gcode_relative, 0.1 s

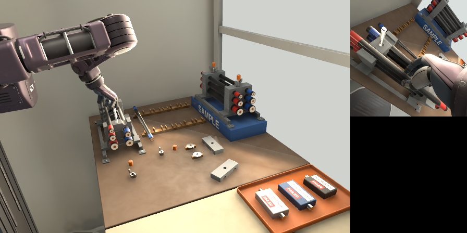R 321 99 113, -28 1 -96, 96 -1 -28, 12, tips 12 27 105, 20 52 105, 6 52 105, -9 36 47, -18 35 42. Base. Camera 284 -857 529, 28 85 -44, 94 -34 -7

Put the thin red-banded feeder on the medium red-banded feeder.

G91 G1 X0.0 Y0.0 Z0.0 A0.0 B0.0 C0.0 S19.5
M100 (thumb) 0.0 -1.8 0.2
M100 (index) 0.1 2.6 0.1
M100 (middle) -0.1 2.6 0.1
